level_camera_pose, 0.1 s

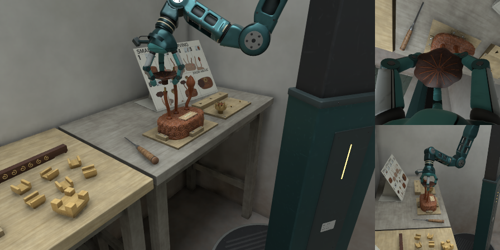R -81 228 856, 0 100 0, 74 0 67, 61, tips 0 -42 152, 33 19 152, -32 18 152. Base. Camera 443, -1 42 91, 100 1 0
R480557464500600500574500567061t500500500i500500500m500500500 B500500500

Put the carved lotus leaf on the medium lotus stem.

R480557464500600500574500567046t500504500i494497499m506497499
